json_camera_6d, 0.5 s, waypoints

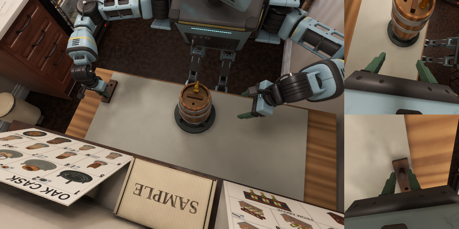R -369 -111 1018, 11 35 93, -96 -21 20, 32. L 273 -35 722, -37 18 91, 26 -92 29, 84. Base. Camera 929, -11 -35 -93
{"right": {"position": [-0.369, -0.111, 1.018], "rotation": [-0.266, 0.914, -0.307, -0.957, -0.213, 0.197], "gripper": 0.032}, "left": {"position": [0.273, -0.035, 0.722], "rotation": [-0.891, -0.349, -0.290, 0.264, -0.919, 0.293], "gripper": 0.084}, "base": [0.000, 0.000, 0.000]}

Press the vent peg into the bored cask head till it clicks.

{"right": {"position": [-0.367, -0.107, 1.031], "rotation": [-0.266, 0.914, -0.307, -0.957, -0.212, 0.197], "gripper": 0.032}, "left": {"position": [0.273, -0.035, 0.722], "rotation": [-0.891, -0.349, -0.290, 0.264, -0.919, 0.293], "gripper": 0.084}, "base": [0.000, 0.000, 0.000]}
